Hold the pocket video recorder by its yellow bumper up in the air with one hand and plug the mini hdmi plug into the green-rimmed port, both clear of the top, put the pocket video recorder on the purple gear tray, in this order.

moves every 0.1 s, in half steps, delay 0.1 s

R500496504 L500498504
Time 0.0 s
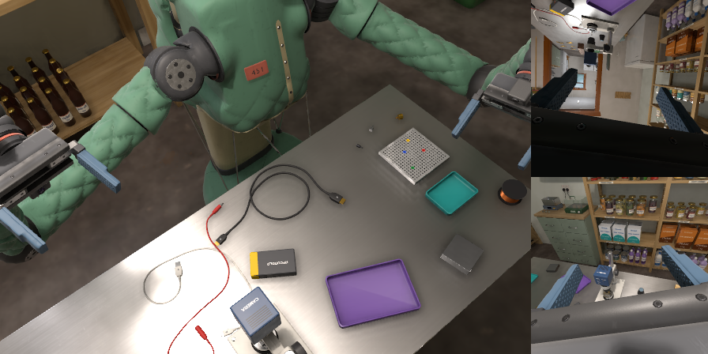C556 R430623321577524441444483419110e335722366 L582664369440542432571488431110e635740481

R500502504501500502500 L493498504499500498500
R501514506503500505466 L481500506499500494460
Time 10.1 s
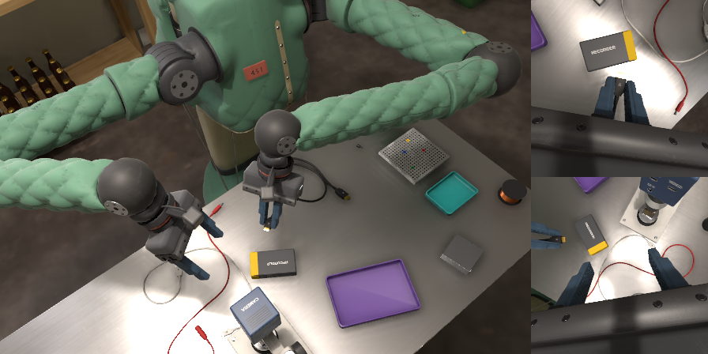C556 R461690335544589486481494402076e320672380 L487708360486592464406500535015e605676433

R529596548509468509500 L605468495502464499500
R523590545507472508500 L598468496502466499500
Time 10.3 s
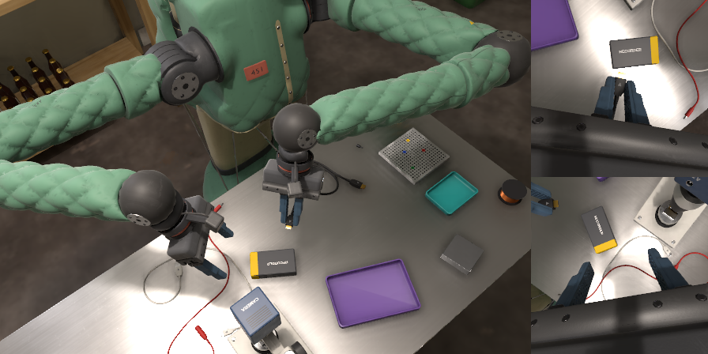C556 R465700339543590494493497400076e322667380 L498705359491592463403500523015e610674438

R520576537505480504500 L584470499499470498500
R519558526504486503500 L566476500499476498500
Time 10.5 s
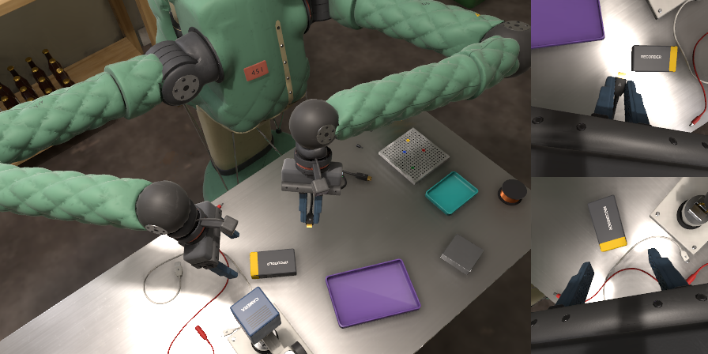C556 R467709343541591500503499400076e323664378 L508702358496592462401500511015e615672443

R514538513501494502500 L546484500500484500500
R507520505 L528490501500492500500
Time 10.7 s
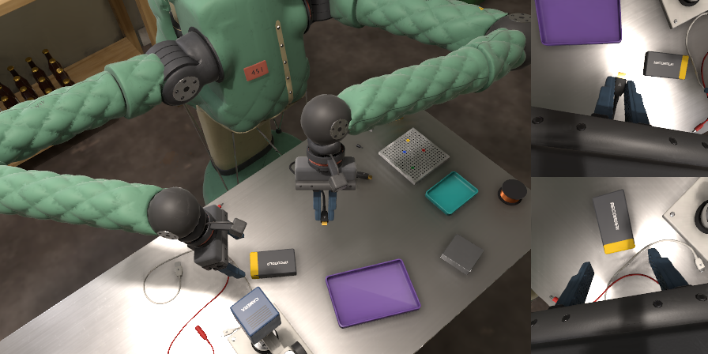C556 R469715345540592503507500400076e325663377 L514700358499592462400500503015e618670447

R502506503 L513494502
hold
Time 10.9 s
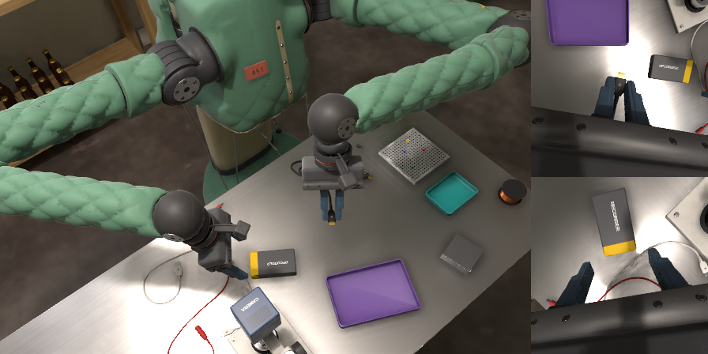C556 R470717345540592503507500400076e326661376 L516700358500592462400500501015e619670448

hold
hold
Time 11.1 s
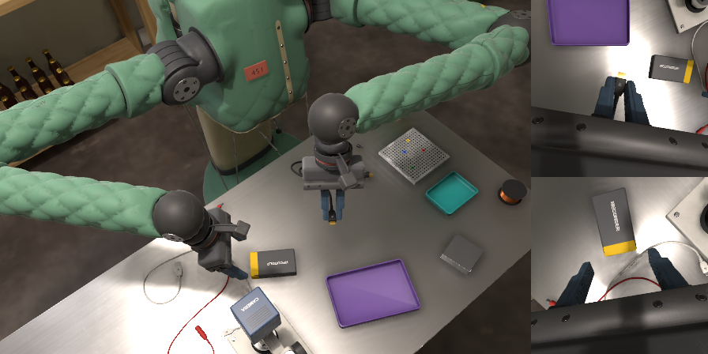C556 R470717345540592503507500400076e326661376 L516700358500592462400500501015e619669449

hold
hold
hold
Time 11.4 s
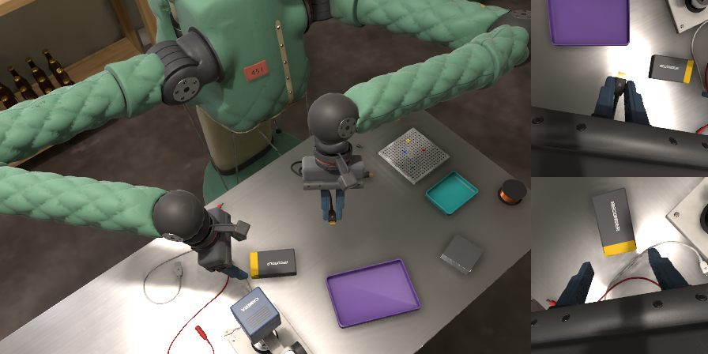C556 R470717345540592503507500400076e326661376 L516700358500592462400500501015e619669449

hold
R502506503
